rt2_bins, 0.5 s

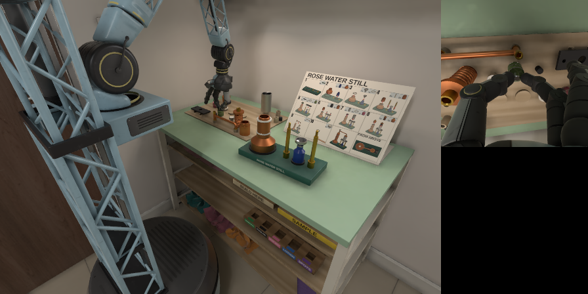R 620 96 844, 1 11 -99, 17 98 11, 10, tips 0 -12 175, 30 99 175, 0 22 178, -30 95 176. Base. Camera -205 -707 1285, 60 61 -52, 68 -73 -5

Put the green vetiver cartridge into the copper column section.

0 115 84 175 126 130 118 255 128 128 128 128 128 128 128 128 128 128 128 128 128 128 128
